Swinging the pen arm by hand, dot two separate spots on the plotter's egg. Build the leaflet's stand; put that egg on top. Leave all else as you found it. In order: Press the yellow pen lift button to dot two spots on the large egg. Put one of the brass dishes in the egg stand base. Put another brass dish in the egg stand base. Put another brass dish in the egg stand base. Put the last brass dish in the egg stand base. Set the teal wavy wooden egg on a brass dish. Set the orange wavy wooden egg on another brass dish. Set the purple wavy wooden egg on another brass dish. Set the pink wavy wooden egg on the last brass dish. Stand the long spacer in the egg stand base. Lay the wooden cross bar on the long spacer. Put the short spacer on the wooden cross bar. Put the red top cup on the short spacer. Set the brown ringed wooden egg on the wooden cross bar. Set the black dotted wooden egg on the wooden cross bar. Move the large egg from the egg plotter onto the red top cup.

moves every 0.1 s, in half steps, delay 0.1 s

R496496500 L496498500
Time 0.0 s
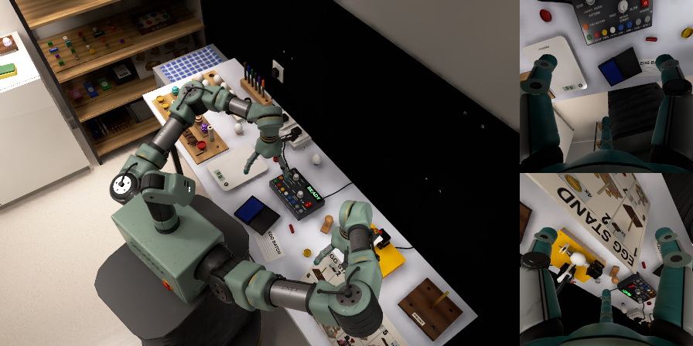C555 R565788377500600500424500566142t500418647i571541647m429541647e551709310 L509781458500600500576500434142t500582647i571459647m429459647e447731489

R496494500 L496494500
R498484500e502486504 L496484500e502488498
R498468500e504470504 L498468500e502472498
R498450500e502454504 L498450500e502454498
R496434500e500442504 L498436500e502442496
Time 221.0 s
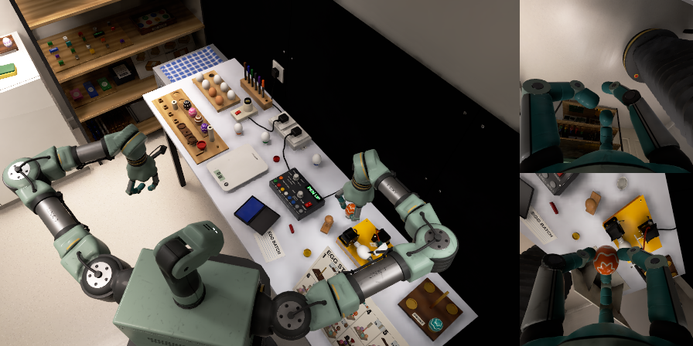C555 R577778408500600500586500448033t500474646i522513646m480511646e602713346 L412773426500600500598500480010t500500647i516490609m484490608e347715396

Ri491492496 B463462500
B466465500
B468468500
B471472500
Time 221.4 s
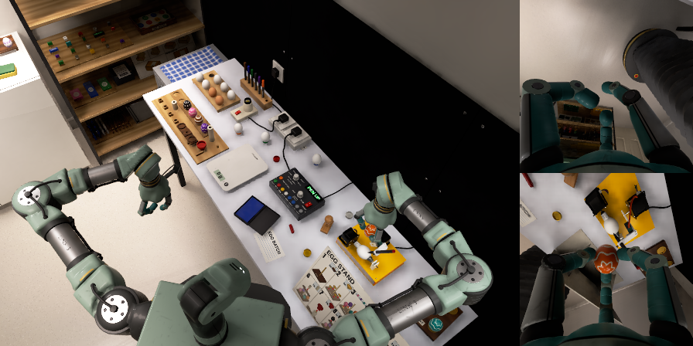C555 R590778390500600500586500449033t500474646i522513646m481511646e615713327 L424773408500600500598500480010t500500647i516490609m484490608e360715377

B475475500
B479478500
B482481500
B485485500
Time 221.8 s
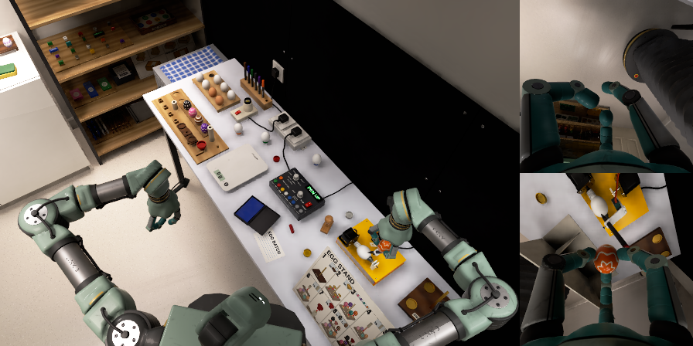C555 R598778378500600500586500448033t500474646i522513646m481511646e623713315 L432773396500600500598500480010t500500647i516490609m484490608e369715364

Rt500509496i491491496m507496497 B489489500
B493493500
B496497500
Rt500507498i493493497m504497499
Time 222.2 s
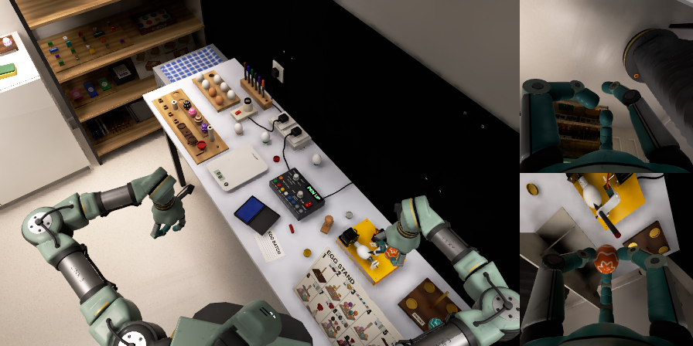C555 R601778373500600500586500448033t500474646i522513646m481511646e627713309 L436773391500600500598500480010t500500647i516490609m484490608e373715359

Rt500506498i494493497m503498499
hold
hold
hold
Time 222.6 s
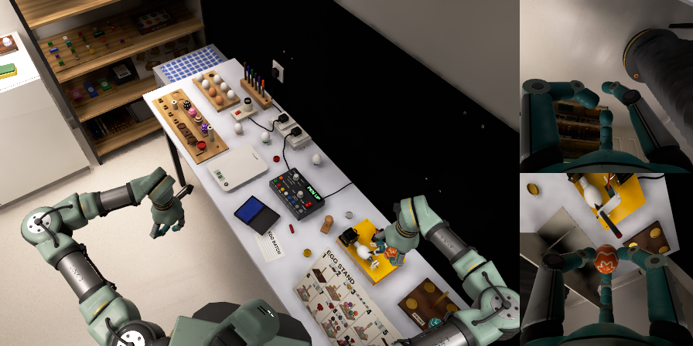C555 R601778373500600499586500449034t500474646i523513646m480511646e628713308 L435773391500600500598500480010t500500647i516490609m484490608e373715358

R519500491
R543506487500502500500
R580518486500504500500
R612530485500504500500
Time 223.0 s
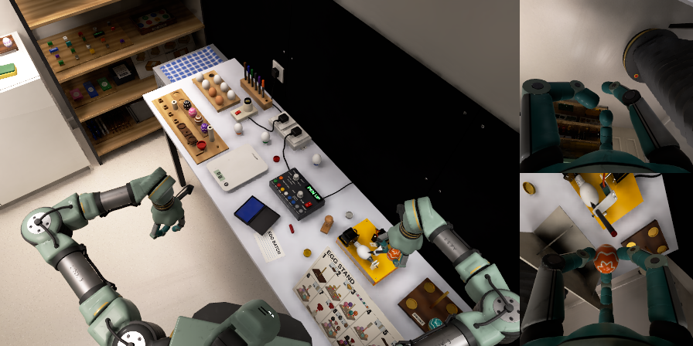C555 R604779372500600499586500448034t500474646i523513646m480511646e628713307 L435773391500600500598500480010t500500647i516490609m484490608e373715358

R640544492500506500500
R658556500501506499500
R668568507501506499500
R668578510501506499500t500508497i492493496m504497498
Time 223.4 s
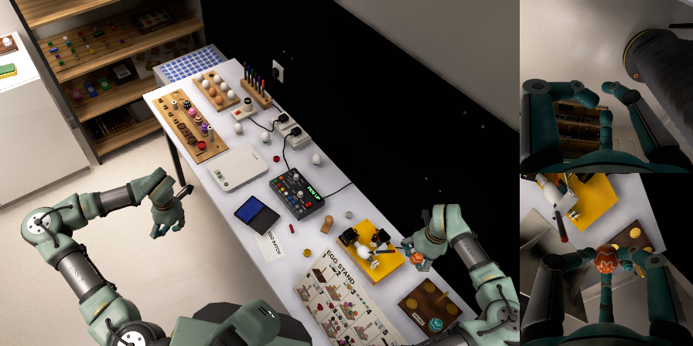C555 R625786372499600499584500446034t500474646i523513646m481511646e630717302 L435773391500600500598500480010t500500647i516490609m484490608e373715358

R660588496501506499500t500509497i491492496m506496498
R645598471501506499500i490491495m507495497
R617606432
R587608397502504496500m506496497
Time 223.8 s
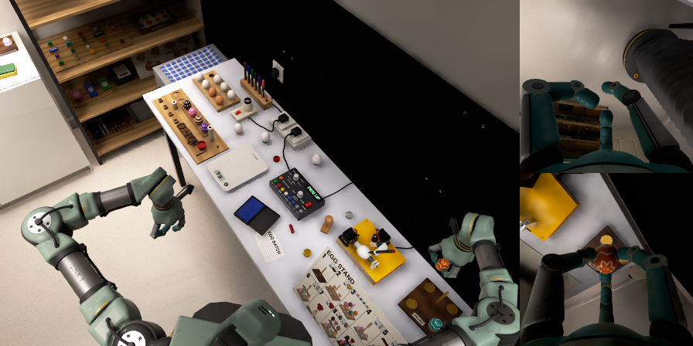C555 R649800372499600499582501443033t500474646i522512646m481511646e630723306 L435773391500600500598500480010t500500647i516490609m484490608e373715358

R557602376502504496500
R535590374t500508497i492492496m504497498
R519576400501502499500t500507498i494493497m502498499
R509560434
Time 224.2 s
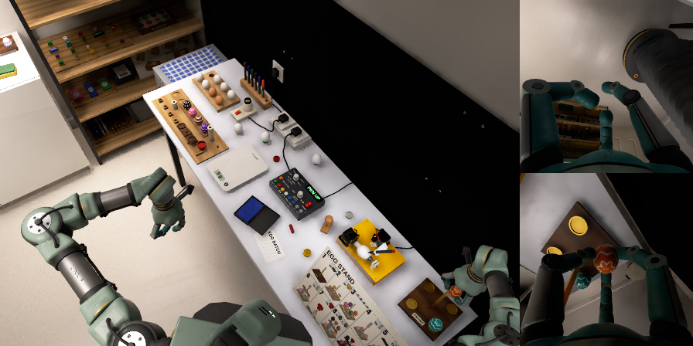C555 R659816354500600500581500441033t500474646i522512646m481511646e633731295 L436773391500600500598500480010t500500647i516490609m483490608e373715358

R503538465t500507497
hold
hold
R497500494
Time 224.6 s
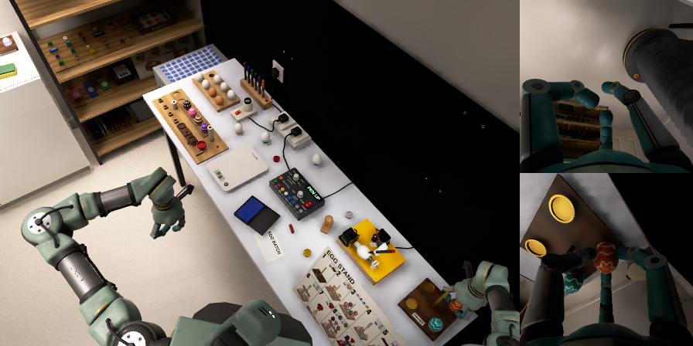C555 R660823348500600500581500441034t500474646i523512646m480511646e634733290 L436773391500600500598500480010t500500647i516490609m484490608e373715358

hold
hold
hold
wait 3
R494494500
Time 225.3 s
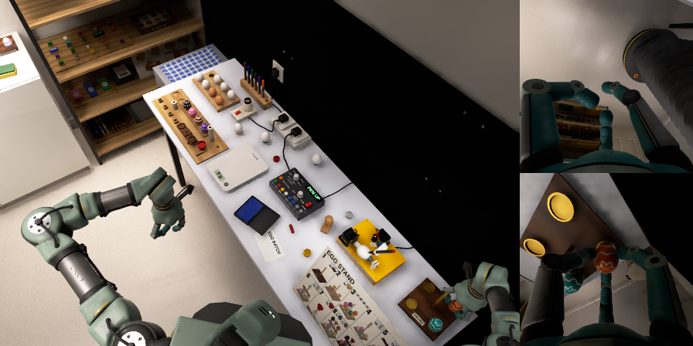C555 R660823348500600500581500441034t500474646i523512646m480511646e634733289 L436773391500600500598500480010t500500647i516490609m484490608e373715358

hold
hold
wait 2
R499502496500502500500
R500510494
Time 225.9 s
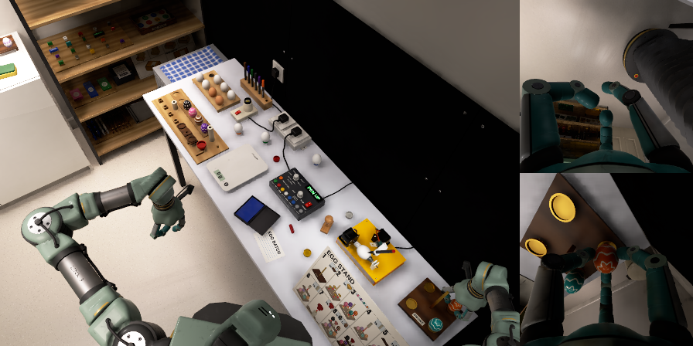C555 R660823348500600500581500441034t500474646i523512646m480511646e634733289 L436773391500600500598500480010t500500647i516490609m484490608e373715358

R500516494
R499516496
R497512497
hold
